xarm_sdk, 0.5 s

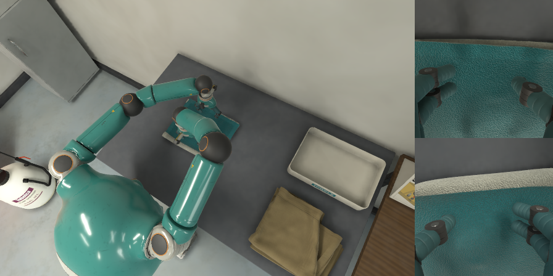R 463 -14 52, 0 -1 -100, 2 100 -1, 65, tips 0 -42 145, 12 40 146, -12 40 146. L 621 -11 52, -1 0 -100, -1 -100 0, 64, tips 0 41 145, 12 -40 146, -12 -40 146. Base. Camera 164 -422 1170, 28 28 -92, 53 -84 -10
right.set_servo_cartesian([462.6, -14.3, 52.1, -179.7, 0.0, 178.9])
right.set_gripper_position(436)
right.move_thumb(0.0, -41.6, 145.2)
right.move_index(11.5, 40.2, 146.3)
right.move_middle(-11.5, 40.2, 146.4)
left.set_servo_cartesian([621.2, -11.0, 51.8, -179.8, 0.6, -0.6])
left.set_gripper_position(433)
left.move_thumb(0.0, 41.2, 145.4)
left.move_index(11.5, -40.2, 146.2)
left.move_middle(-11.5, -40.1, 146.5)
base.move(0.0, 0.0, 0.0)

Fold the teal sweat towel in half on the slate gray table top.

right.set_servo_cartesian([463.1, -12.7, 27.3, -179.7, 0.0, 178.9])
right.set_gripper_position(440)
right.move_thumb(0.0, -41.9, 145.2)
right.move_index(11.5, 40.5, 146.3)
right.move_middle(-11.5, 40.6, 146.4)
left.set_servo_cartesian([620.4, -10.0, 25.7, -179.8, 0.6, -0.5])
left.set_gripper_position(437)
left.move_thumb(0.0, 41.7, 145.4)
left.move_index(11.5, -40.6, 146.2)
left.move_middle(-11.5, -40.6, 146.5)
base.move(-0.2, 0.0, 0.0)
